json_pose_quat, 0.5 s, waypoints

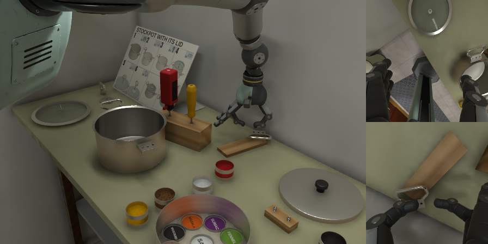R 654 -357 53, 0 -2 -100, -9 100 -2, 25, tips 0 -23 129, 23 100 132, 0 19 131, -23 99 132. L 440 248 293, 0 1 -100, 41 -91 -1, 126, tips 0 76 145, 23 -74 147, 0 -74 147, -23 -74 147. Base. Camera -328 -488 588, 83 30 -47, 34 -94 0
{"right": {"position": [0.654, -0.357, 0.053], "rotation": [0.002, 0.046, -0.999, 0.008], "gripper": 0.025, "thumb": [0.000, -0.023, 0.129], "index": [0.023, 0.100, 0.132], "middle": [0.000, 0.019, 0.131], "ring": [-0.023, 0.099, 0.132]}, "left": {"position": [0.440, 0.248, 0.293], "rotation": [0.005, -0.978, -0.209, -0.001], "gripper": 0.126, "thumb": [0.000, 0.076, 0.145], "index": [0.023, -0.074, 0.147], "middle": [0.000, -0.074, 0.147], "ring": [-0.023, -0.074, 0.147]}, "base": [0.000, 0.000, 0.000]}

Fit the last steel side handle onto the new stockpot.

{"right": {"position": [0.651, -0.355, 0.023], "rotation": [0.002, 0.102, -0.995, 0.006], "gripper": 0.022, "thumb": [0.000, -0.021, 0.129], "index": [0.023, 0.102, 0.129], "ring": [-0.023, 0.103, 0.129]}, "left": {"position": [0.441, 0.248, 0.293]}}
